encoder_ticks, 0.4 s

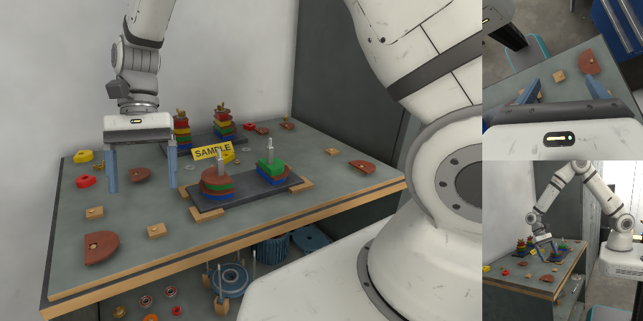R joints -23 34 108 23 62 30, 427 242 105, -47 18 -87, 38 92 -1, 90. Torso joints 507. Base. Camera -33 296 372, 78 -42 -46, -48 -88 -1
1785,2435,3279,2315,2756,2393,90,507,0,0,2048

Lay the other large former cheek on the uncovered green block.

1746,2406,3416,2630,2504,2604,90,507,0,0,2048
